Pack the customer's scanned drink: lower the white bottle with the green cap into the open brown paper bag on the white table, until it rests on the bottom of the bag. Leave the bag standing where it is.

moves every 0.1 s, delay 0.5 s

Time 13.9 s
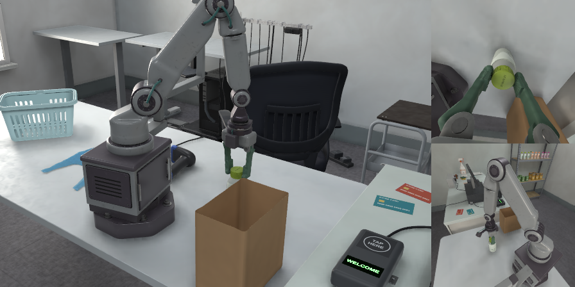C523 R517643527501600500581499442039

R501449495
R500448491
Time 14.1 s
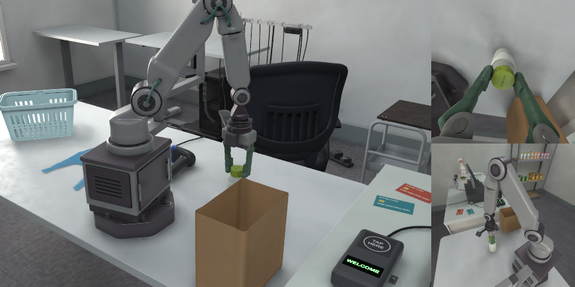C523 R517641527500600500581500442039

R500449486
R501451482
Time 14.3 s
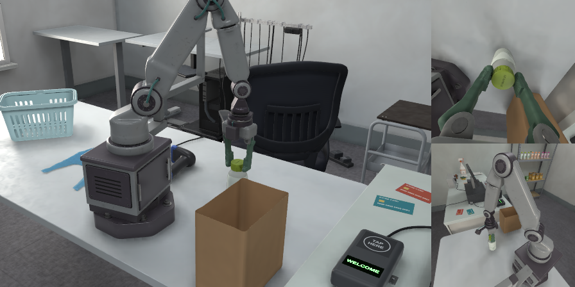C523 R517637527501600500581499442039

R501455475500500501500
R501458469
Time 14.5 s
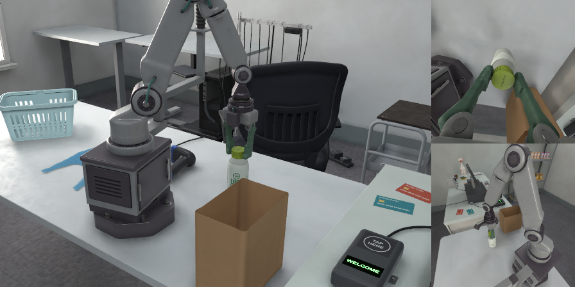C523 R518624526501600500581499442039

R501464462
R501470457500499500500
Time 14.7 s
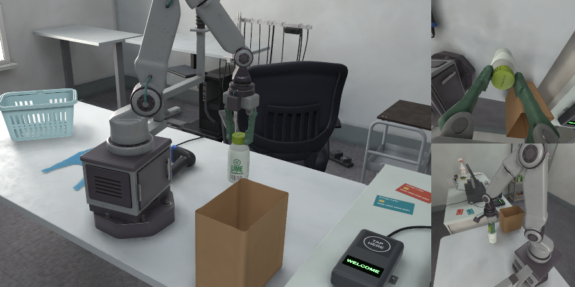C523 R517613524501600500581499442039

R500477453
R500483450
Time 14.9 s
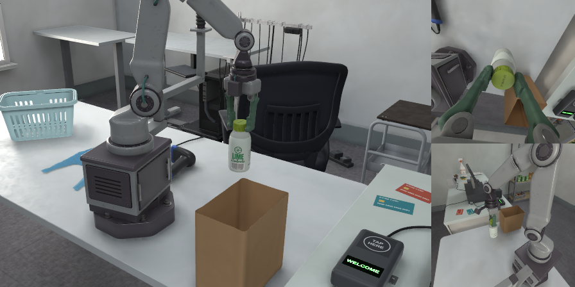C523 R518602519501600500581500442039

R501489448
R501494447
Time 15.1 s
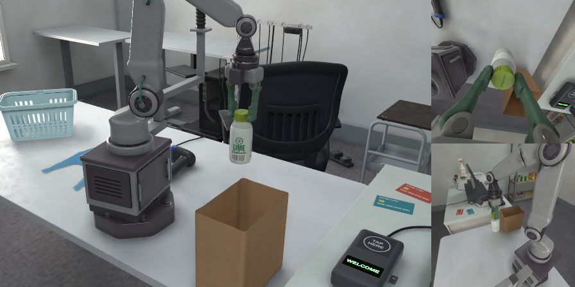C523 R518593512500600500581500442039

R501498446
R501501446
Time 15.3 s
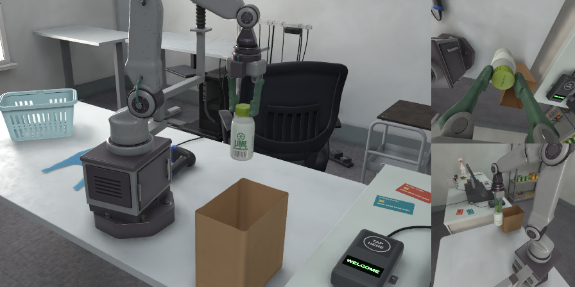C523 R518587502500600501582500442039

R501503450
R501504455
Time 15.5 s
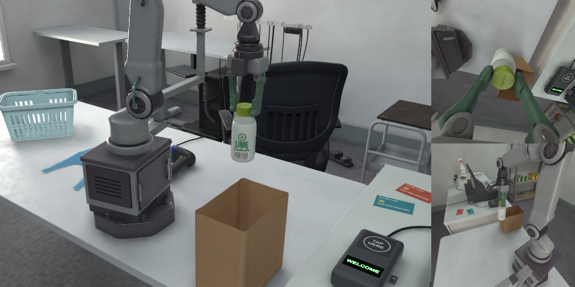C523 R518585494500600501582501442039

R501506467
R501508480
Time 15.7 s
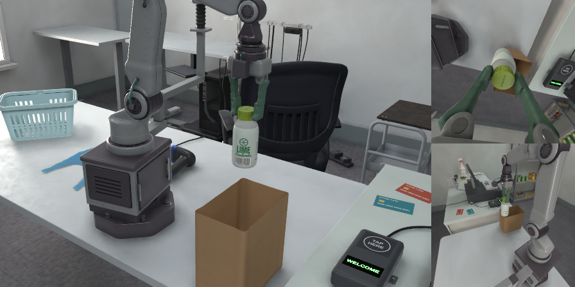C523 R518583480500600501582501442039

R501505491500500500500
R501502497
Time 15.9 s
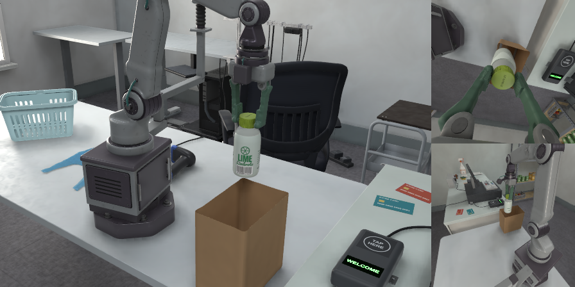C523 R518583468500600501582501442039

hold
hold
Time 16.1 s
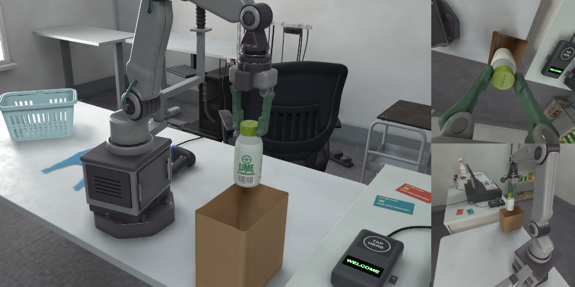C523 R518584459500600500582501442039

R500506501
R499515501
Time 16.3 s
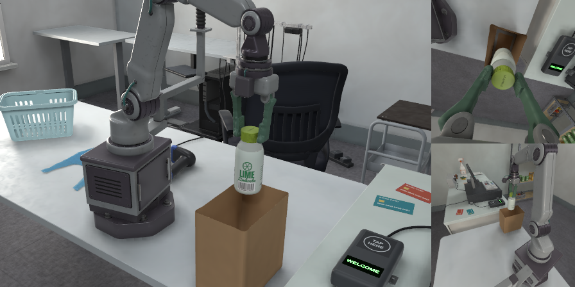C523 R519585456500600500582500442039

R499528501
R499538501
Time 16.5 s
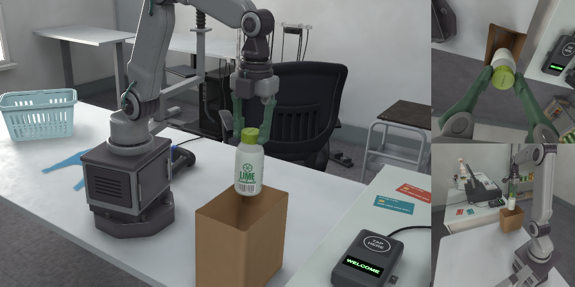C523 R519585456500600501582501442039

R499546501499501500500
R499551501
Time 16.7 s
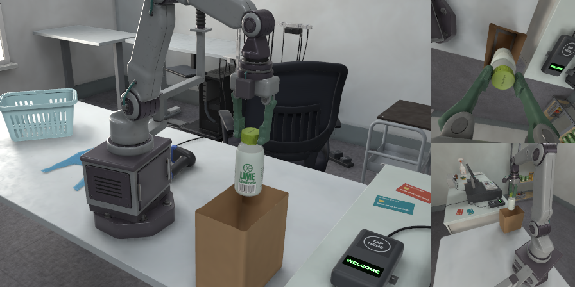C523 R519586456500600500582501442039

R499552501500500500500
R500552500
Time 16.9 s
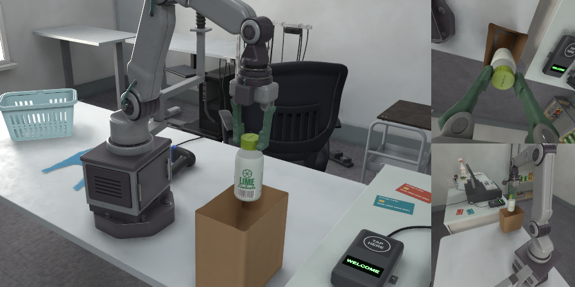C523 R519590456500600500582500443039

R500551500
R499549500
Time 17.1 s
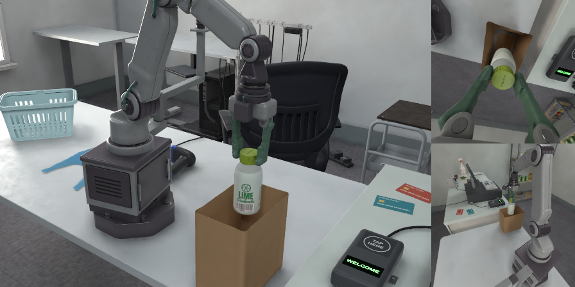C523 R518600456500600500582500442039

R499540500
R500531500
